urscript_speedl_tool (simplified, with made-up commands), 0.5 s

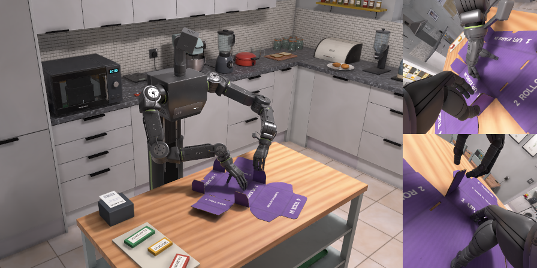R 191 1094 1744, 1 100 -1, 86 -1 -51, 81, tips 12 -10 103, 18 88 105, 3 90 105, -10 90 102, -24 88 86. L 303 1022 1795, 8 100 -4, 54 -1 84, 24, tips 13 -21 104, 17 -58 105, 3 -58 105, -11 -58 102, -23 -60 92. Base. Camera 1107, 1 42 91, 100 -1 0

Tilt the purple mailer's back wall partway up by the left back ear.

right: speedl(in_tool([0.000, 0.000, 0.000, 0.00, 0.00, 0.00]), a=5)
right: rq_move(1)
right: set_thumb([0.000, 0.000, 0.000])
right: set_index([0.000, 0.000, 0.000])
right: set_middle([0.002, -0.001, -0.001])
right: set_ring([0.000, 0.000, 0.000])
right: set_little([0.000, 0.000, 0.000])
left: speedl(in_tool([0.001, 0.000, 0.027, 0.00, 0.01, 0.00]), a=5)
left: rq_move(192)
left: set_thumb([-0.002, 0.003, 0.002])
left: set_index([0.001, 0.001, 0.002])
left: set_middle([-0.001, 0.008, 0.001])
left: set_ring([0.000, 0.005, 0.000])
left: set_little([0.000, 0.004, 0.000])
set_base([0.000, 0.000, 0.000])
